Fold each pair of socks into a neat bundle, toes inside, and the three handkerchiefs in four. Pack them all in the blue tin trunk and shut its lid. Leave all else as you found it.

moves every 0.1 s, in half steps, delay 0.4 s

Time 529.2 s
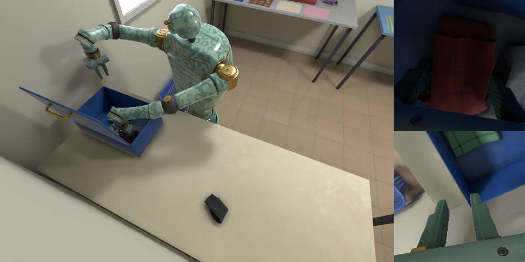C557 R369672456501600500436501424028e376641524 L398736390497600495409500542072e469664396

hold
hold
hold
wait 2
L501494502
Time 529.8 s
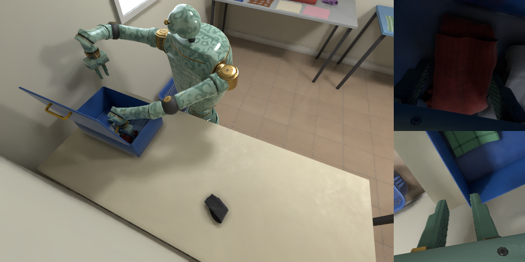C557 R369672456500600500436501424028e376641524 L398736390497600495409500542072e469664395

L501488502
L501478502
L501472502
L501466502
L501464502
L501462502
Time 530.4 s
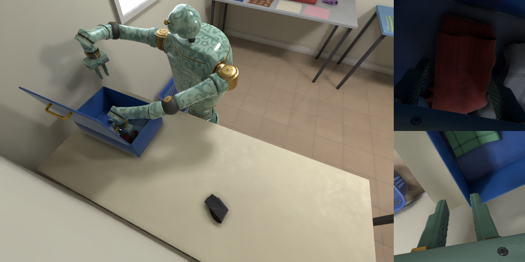C557 R369672456500600500436501424028e376641524 L398734391497600495409500542072e470663394

L502460503500502500500
L506454501e503466485
L508450501499504498500
L508444501
